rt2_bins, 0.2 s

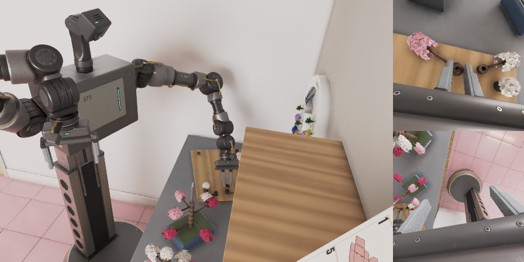R 362 -282 540, 0 0 -100, -60 -80 0, 110. L 508 388 56, 45 -50 -74, -74 -67 0, 20. Base. Camera 1014 -626 1086, -48 69 -54, 80 60 5

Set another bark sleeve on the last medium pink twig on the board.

0 128 128 128 128 128 128 0 131 124 121 128 128 128 217 128 128 128
